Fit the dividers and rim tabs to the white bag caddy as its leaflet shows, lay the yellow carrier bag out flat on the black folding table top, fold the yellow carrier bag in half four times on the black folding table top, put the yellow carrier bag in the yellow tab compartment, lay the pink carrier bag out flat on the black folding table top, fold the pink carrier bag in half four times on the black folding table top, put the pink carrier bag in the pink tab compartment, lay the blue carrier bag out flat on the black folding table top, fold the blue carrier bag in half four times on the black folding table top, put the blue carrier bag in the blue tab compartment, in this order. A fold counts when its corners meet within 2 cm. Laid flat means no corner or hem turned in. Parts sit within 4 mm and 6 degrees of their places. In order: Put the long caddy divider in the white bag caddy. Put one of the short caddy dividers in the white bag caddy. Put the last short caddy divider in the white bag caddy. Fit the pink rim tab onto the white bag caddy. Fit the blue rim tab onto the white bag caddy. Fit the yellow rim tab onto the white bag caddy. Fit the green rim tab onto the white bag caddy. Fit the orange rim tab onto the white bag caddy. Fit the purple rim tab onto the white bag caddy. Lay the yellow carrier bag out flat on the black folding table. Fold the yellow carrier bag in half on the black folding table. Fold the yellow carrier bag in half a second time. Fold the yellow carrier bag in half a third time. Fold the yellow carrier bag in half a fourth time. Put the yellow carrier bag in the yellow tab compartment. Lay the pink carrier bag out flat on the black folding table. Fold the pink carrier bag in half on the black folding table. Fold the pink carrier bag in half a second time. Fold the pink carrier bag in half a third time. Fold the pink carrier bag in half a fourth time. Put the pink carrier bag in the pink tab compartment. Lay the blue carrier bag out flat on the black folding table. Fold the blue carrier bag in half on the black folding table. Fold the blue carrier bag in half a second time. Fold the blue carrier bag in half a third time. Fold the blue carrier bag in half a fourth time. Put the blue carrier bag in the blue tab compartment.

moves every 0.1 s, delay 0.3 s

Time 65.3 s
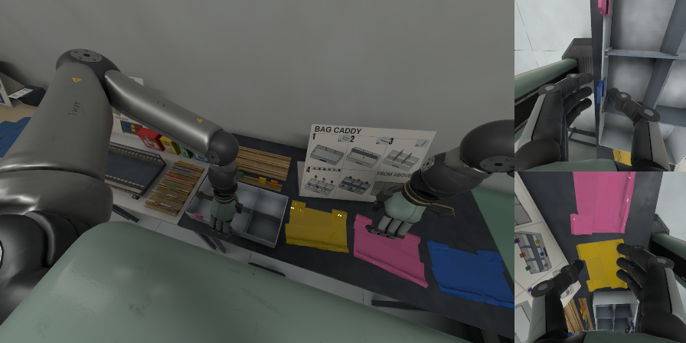C554 R587621300500600500472500404050t500465645i523533646m500533646r477533646e635523251 L473643300492597479534523591024t500521645i523481646m500480647r477480647e416542337 E517554

L522491537501498500500e512489503
L526497542501498499500e517493504
L526500543501498499500e522497504
L526501543502498500500
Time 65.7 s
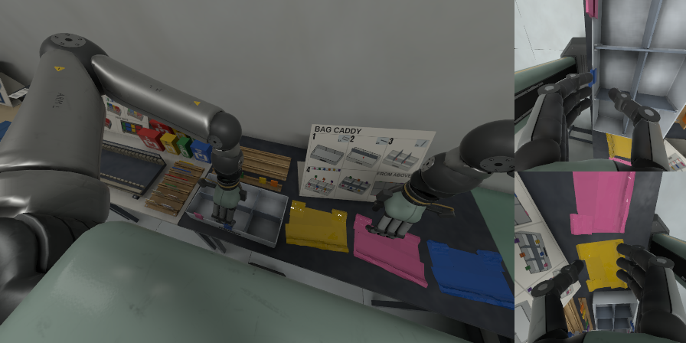C554 R587621300500600500472500404050t500465645i523533646m500533646r477533646e635523252 L478635309492598480533522592024t500521645i523480647m500480647r477480647e416536336 E517554

L525501542502498500500
L525501542502498499500
L525501543502498499500
L525501543502498499500
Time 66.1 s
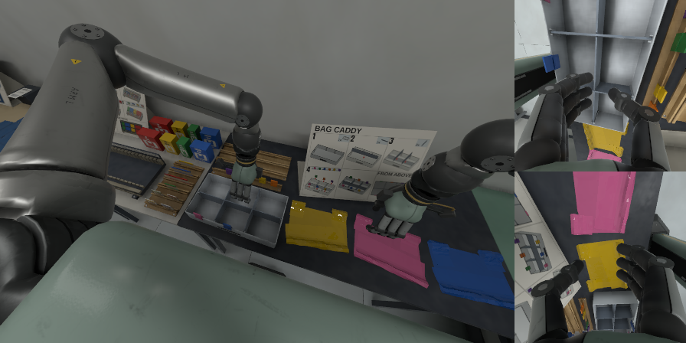C554 R587621300500600500472500404050t500465645i523533646m500533646r477533646e635522251 L489634328493598481531520593024t500521645i523480647m500480647r477480647e425533338 E517554

L522507537e529504503
L518515530501498499500e529507502
L510519518e522511501
L503519507e512512501
